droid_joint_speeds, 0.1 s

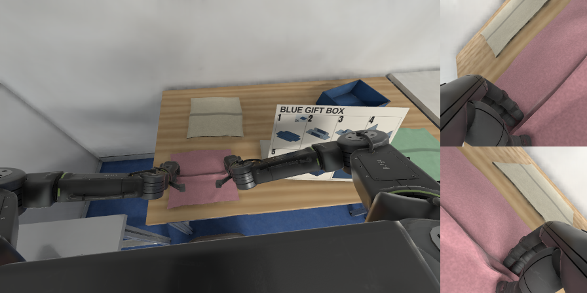R joints 58 36 -108 115 8 -71 96, 403 -71 15, 1 1 -100, 99 14 1, 17, tips 12 22 105, 18 51 106, 4 52 105, -11 50 102, -23 48 92. L joints 59 49 -110 119 5 -63 95, 401 142 15, 1 0 -100, -99 14 -1, 19, tips 12 -21 105, 18 -52 106, 3 -53 105, -10 -49 102, -23 -54 92. Torso joints 771. Base. Head -6 57. Camera 121 -7 648, 54 -5 -84, -10 -99 0

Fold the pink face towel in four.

[0.00, 0.00, 0.00, 0.00, 0.00, 0.00, 0.00, 0.91, 0.000, 0.016, 0.000, 0.002, -0.014, 0.001, 0.000, -0.015, 0.000, 0.000, -0.015, 0.000, 0.001, -0.009, 0.000, 0.00, 0.00, 0.00, 0.00, 0.00, 0.00, 0.00, 0.89, 0.000, -0.012, 0.000, -0.004, 0.023, -0.008, 0.000, 0.013, -0.002, 0.000, 0.015, 0.000, 0.000, 0.015, 0.000, 0.000, 0.000, 0.000, 0.00, 0.00, 0.00]
